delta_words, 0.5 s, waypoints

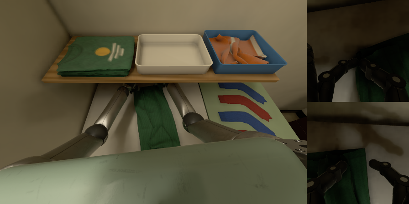R 63 720 610, -9 91 40, 99 3 15, 37, tips 0 -28 145, 23 102 129, 0 27 146, -23 99 133. L -164 734 572, -4 87 49, 98 13 -16, 0, tips 0 11 144, 23 -84 143, 0 -6 146, -23 -86 142. Base. Head -6 59. Camera 1510, 0 86 52, 100 0 0

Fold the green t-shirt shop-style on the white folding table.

R down 14 near 1 tipnear 1 tipleft 1 open 1t500500500i500500500m500500500r500504496 L right 0t500469481i500495496m500544463r500499500 B500500500
